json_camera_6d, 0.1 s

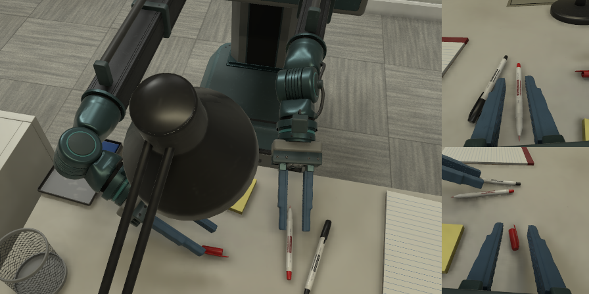R -29 147 664, 81 57 14, -42 72 -55, 33. L 122 127 680, -6 98 -17, -100 -5 4, 26. Camera 659, 0 -61 -79
{"right": {"position": [-0.029, 0.147, 0.664], "rotation": [0.419, -0.386, -0.822, -0.417, 0.722, -0.552], "gripper": 0.033}, "left": {"position": [0.122, 0.127, 0.680], "rotation": [-0.025, -0.176, -0.984, -0.998, -0.052, 0.035], "gripper": 0.026}}

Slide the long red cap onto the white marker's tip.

{"right": {"position": [-0.029, 0.150, 0.669], "rotation": [0.415, -0.389, -0.823, -0.417, 0.722, -0.552], "gripper": 0.033}, "left": {"position": [0.122, 0.130, 0.684], "rotation": [-0.026, -0.181, -0.983, -0.998, -0.052, 0.036], "gripper": 0.026}}
